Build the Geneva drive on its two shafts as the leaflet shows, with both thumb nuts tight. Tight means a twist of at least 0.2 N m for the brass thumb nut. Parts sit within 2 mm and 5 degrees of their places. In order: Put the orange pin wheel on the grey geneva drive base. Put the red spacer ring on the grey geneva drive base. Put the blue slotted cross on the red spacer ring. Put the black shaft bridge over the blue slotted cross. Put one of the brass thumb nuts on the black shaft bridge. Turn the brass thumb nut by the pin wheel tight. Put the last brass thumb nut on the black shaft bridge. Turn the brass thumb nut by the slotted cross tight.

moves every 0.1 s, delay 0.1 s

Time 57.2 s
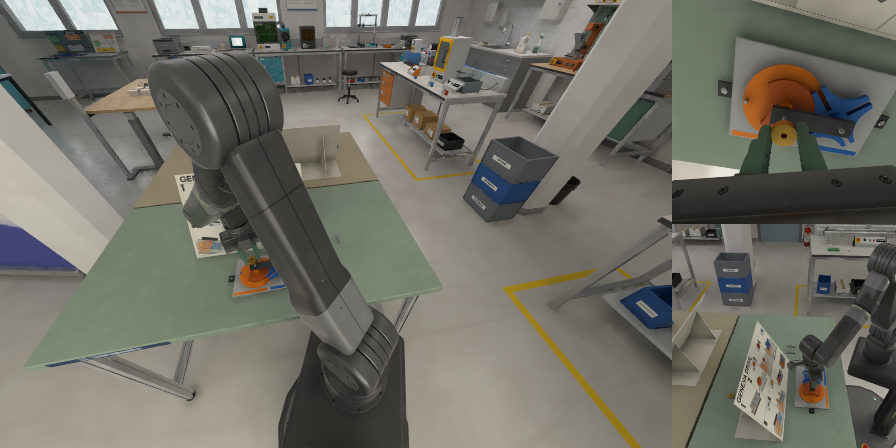C544 R433649359505599490588500548026e468522316

R501506500
R501505500
R501505499
R501503499
hold
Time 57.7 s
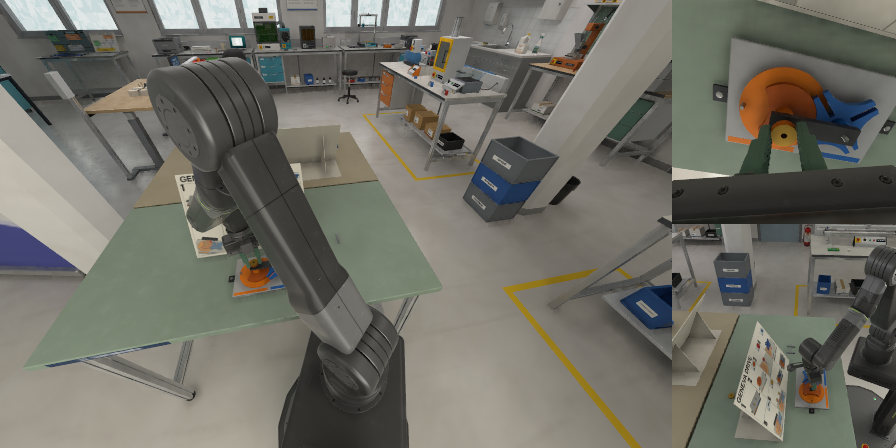C544 R433653359505599490588500548026e466523318

hold
R501500499500500500511
hold
hold
hold
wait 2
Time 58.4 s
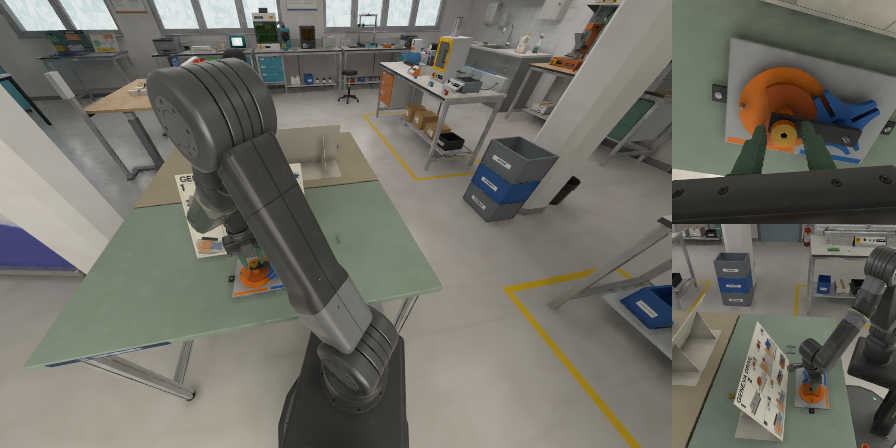C544 R433653359505599490588500548037e466523318

R501499500502500501500
R500499500505500503500
R500500500506500504500
R501500500506500503500
R501500500505495503500
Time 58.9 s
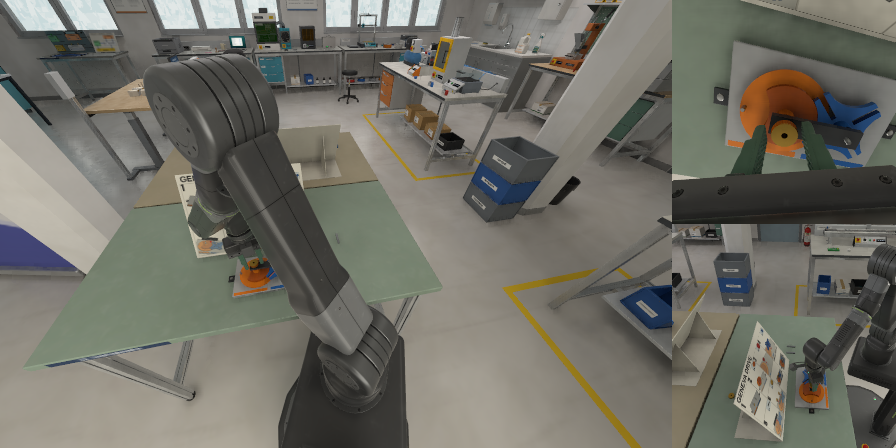C544 R433654359502600497588500548037e467522316

R501499500502484502500
R501499500501483500500
R500500500500491500500
hold
hold
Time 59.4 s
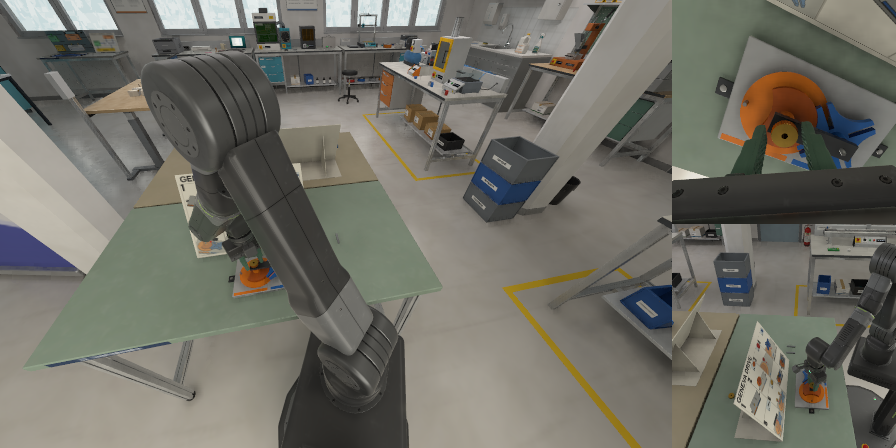C544 R432654359500600500577500564037e468521315

R501499500500500500463
hold
hold
R501500499
hold
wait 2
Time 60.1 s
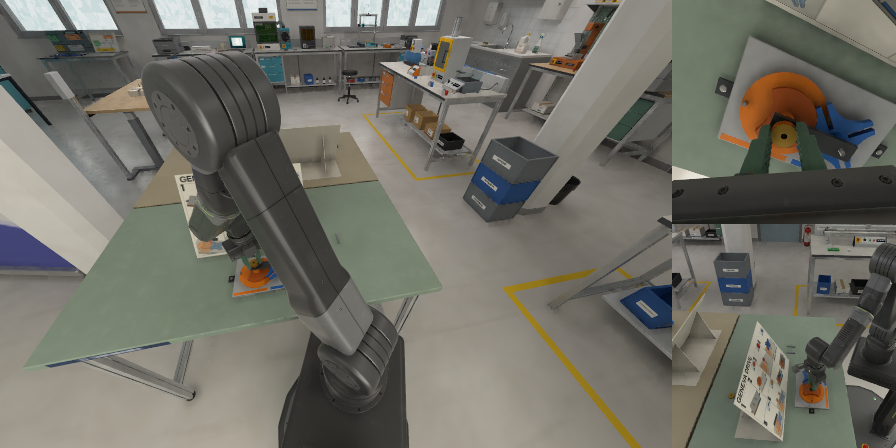C544 R432653359500600500577500564026e468521315

hold
R501500499500523500500
R501500499500546500500
R501500499500555500500
R501500499500556500500
R501500499500556500500
